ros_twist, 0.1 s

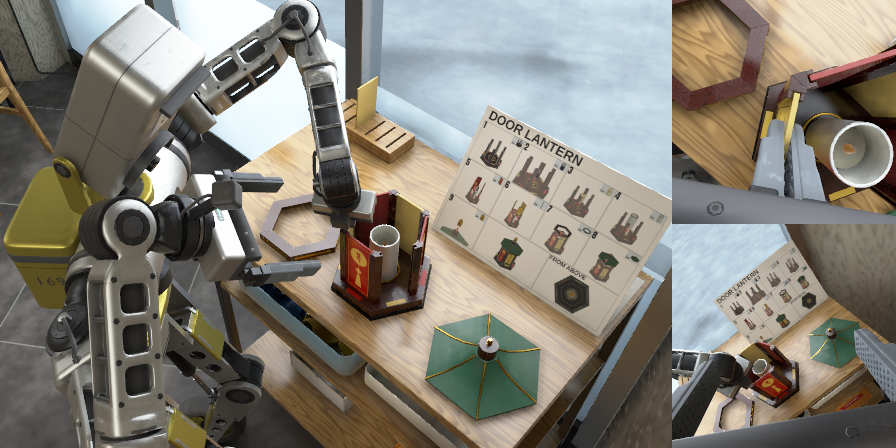R 322 -167 547, 73 49 -48, 43 -87 -24, 110. L 380 199 161, 7 39 -92, 98 -20 -1, 3. Base. Camera 410 -696 1133, -4 67 -74, 100 5 -1

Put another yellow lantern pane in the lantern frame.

right_twist: {linear: {x: 0.000, y: 0.000, z: 0.000}, angular: {x: 0.00, y: 0.00, z: 0.00}}
right_gripper: {position: 0.110}
left_twist: {linear: {x: 0.000, y: 0.000, z: -0.005}, angular: {x: 0.00, y: 0.00, z: 0.00}}
left_gripper: {position: 0.024}
cmd_vel: {linear: {x: 0.000, y: 0.000}, angular: {z: 0.00}}
